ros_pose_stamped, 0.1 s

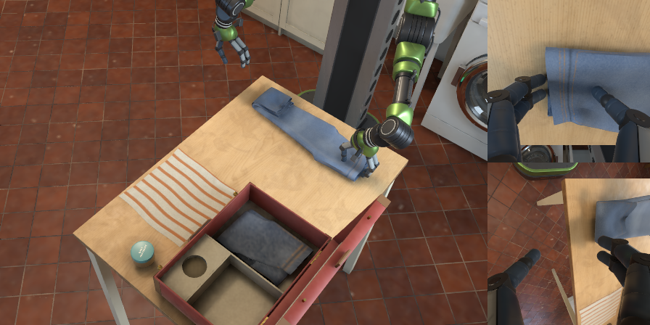R 494 -217 107, 2 41 -91, 5 91 41, 79, tips 0 -49 145, 12 48 147, -12 48 146. L 576 329 20, -1 -5 -100, -6 -100 5, 63, tips 0 41 145, 12 -39 146, -12 -39 146. Base. Camera 1653 581 1323, -52 -33 -79, -58 81 5
right_pose: {position: {x: 0.4943, y: -0.2167, z: 0.1074}, orientation: {x: 0.029, y: 0.977, z: 0.210, w: 0.006}}
right_gripper: {position: 0.0793}
right_thumb: {thumb_x: 0.0000, thumb_y: -0.0487, thumb_z: 0.1454}
right_index: {index_x: 0.0115, index_y: 0.0477, index_z: 0.1467}
right_middle: {middle_x: -0.0115, middle_y: 0.0476, middle_z: 0.1464}
left_pose: {position: {x: 0.5756, y: 0.3290, z: 0.0199}, orientation: {x: 0.999, y: -0.029, z: -0.002, w: 0.027}}
left_gripper: {position: 0.0634}
left_thumb: {thumb_x: 0.0000, thumb_y: 0.0411, thumb_z: 0.1453}
left_index: {index_x: 0.0115, index_y: -0.0395, index_z: 0.1461}
left_middle: {middle_x: -0.0115, middle_y: -0.0393, middle_z: 0.1462}
base: {forward: 0.0000, left: 0.0000, turn_left: 0.000}

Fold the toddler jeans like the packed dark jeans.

right_pose: {position: {x: 0.4943, y: -0.2168, z: 0.1074}, orientation: {x: 0.029, y: 0.977, z: 0.210, w: 0.006}}
right_gripper: {position: 0.0795}
right_thumb: {thumb_x: 0.0000, thumb_y: -0.0490, thumb_z: 0.1454}
right_middle: {middle_x: -0.0115, middle_y: 0.0480, middle_z: 0.1464}
left_pose: {position: {x: 0.5756, y: 0.3289, z: 0.0177}, orientation: {x: 0.999, y: -0.029, z: -0.002, w: 0.027}}
left_gripper: {position: 0.0637}
left_thumb: {thumb_x: 0.0000, thumb_y: 0.0406, thumb_z: 0.1453}
left_index: {index_x: 0.0115, index_y: -0.0392, index_z: 0.1461}
left_middle: {middle_x: -0.0115, middle_y: -0.0397, middle_z: 0.1462}
base: {forward: 0.0000, left: -0.0002, turn_left: 0.000}
